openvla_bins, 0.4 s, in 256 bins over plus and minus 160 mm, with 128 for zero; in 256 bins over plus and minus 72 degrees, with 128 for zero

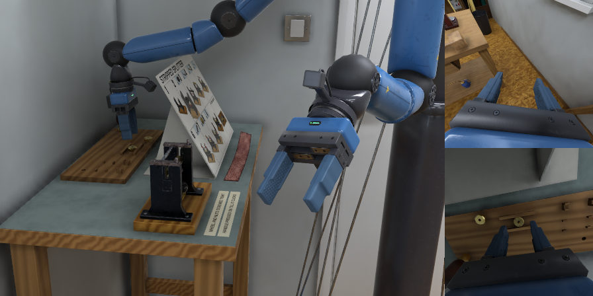R -265 -45 1501, 11 95 31, -12 32 -94, 47. L 89 63 695, -48 75 -45, -72 -5 69, 66. Base. Camera 514, 1 -95 -32

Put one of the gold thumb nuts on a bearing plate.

130 153 136 128 129 128 103 128 128 128 128 128 128 179 128 128 128
